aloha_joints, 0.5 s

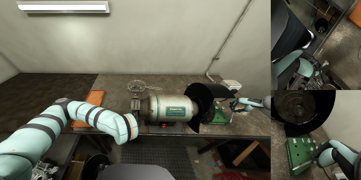R joints 3 68 20 87 117 -92 -13, 407 -537 127, 3 0 -100, 86 52 2, 0, tips 12 35 103, 17 41 104, 3 50 107. L joints 66 30 -71 136 98 -137 -27, 332 39 110, 87 -11 -48, 48 -5 88, 3, tips 13 -32 104, 19 -46 105, 3 -48 105. Torso joints 324. Base. Head 2 40. Camera 102 2 551, 73 2 -68, 3 -100 0
[1.148, 0.522, -1.244, 2.378, 1.719, -2.390, -0.464, 0.04, 0.013, -0.032, 0.104, 0.019, -0.046, 0.105, 0.003, -0.048, 0.105, 0.046, 1.181, 0.355, 1.520, 2.039, -1.604, -0.231, 0.00, 0.012, 0.035, 0.103, 0.017, 0.041, 0.104, 0.003, 0.050, 0.107, 0.324, 0.000, 0.000, 0.000, 0.031, 0.699]

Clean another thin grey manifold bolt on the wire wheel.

[1.149, 0.521, -1.243, 2.377, 1.719, -2.390, -0.464, 0.00, 0.015, -0.043, 0.100, 0.018, -0.039, 0.102, 0.004, -0.042, 0.102, 0.046, 1.181, 0.355, 1.519, 2.039, -1.604, -0.231, 0.00, 0.014, 0.044, 0.099, 0.017, 0.036, 0.102, 0.004, 0.043, 0.104, 0.324, 0.000, 0.000, 0.000, 0.030, 0.699]
